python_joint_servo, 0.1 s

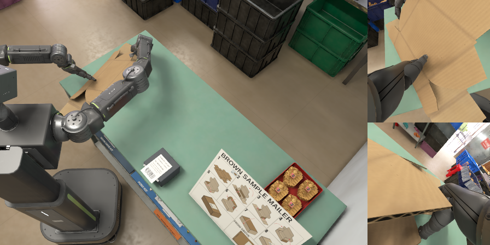R joints 86 46 -108 49 123 -46 -42, 643 -376 819, -7 -6 -100, 84 53 -9, 81, tips 11 -9 103, 18 89 104, 2 89 105, -10 90 102, -23 87 86. L joints 93 6 -99 88 100 -65 53, 401 -122 886, -59 3 -81, -67 54 51, 26, tips 47 -87 62, 23 -121 82, 1 -131 83, -15 -122 82, -34 -103 72. Torso joints 644. Base. Camera -458 -537 2084, 48 -5 -88, -4 -100 4
right.servo_j([1.508, 0.804, -1.886, 0.861, 2.145, -0.807, -0.725])
right.gripper.move(0.081)
right.move_thumb(0.011, -0.009, 0.103)
right.move_index(0.018, 0.089, 0.104)
right.move_middle(0.002, 0.089, 0.105)
right.move_ring(-0.010, 0.090, 0.102)
right.move_little(-0.023, 0.087, 0.086)
left.servo_j([1.618, 0.097, -1.726, 1.533, 1.744, -1.142, 0.916])
left.gripper.move(0.026)
left.move_thumb(0.047, -0.087, 0.062)
left.move_index(0.023, -0.121, 0.082)
left.move_middle(0.001, -0.131, 0.083)
left.move_ring(-0.015, -0.122, 0.082)
left.move_little(-0.034, -0.103, 0.072)
torso.move(0.644)
base.move(0.000, 0.000, 0.000)

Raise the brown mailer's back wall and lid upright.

right.servo_j([1.476, 0.754, -1.891, 0.774, 2.158, -0.855, -0.749])
right.move_thumb(0.015, -0.012, 0.102)
right.move_middle(0.003, 0.087, 0.107)
right.move_little(-0.023, 0.088, 0.085)
left.servo_j([1.613, -0.016, -1.769, 1.422, 1.751, -1.215, 0.898])
left.gripper.move(0.024)
left.move_index(0.024, -0.118, 0.084)
left.move_middle(0.005, -0.128, 0.086)
torso.move(0.642)
